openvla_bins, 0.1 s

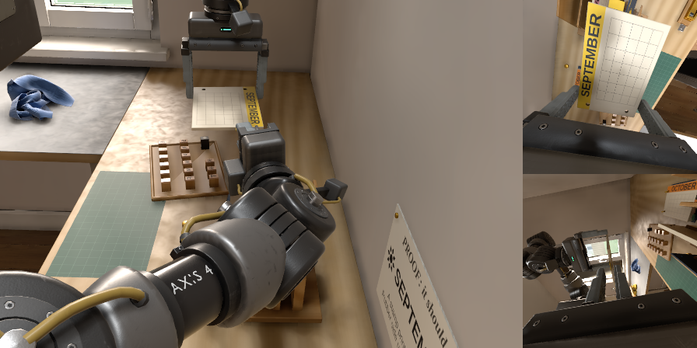R -23 -51 661, -25 -52 82, 3 84 54, 16. L -60 -139 783, -5 84 54, -99 1 -10, 104. Base. Camera 602, 4 -84 -54

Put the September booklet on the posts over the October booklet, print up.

127 135 116 127 135 117 38 133 130 144 128 129 129 209 128 128 128
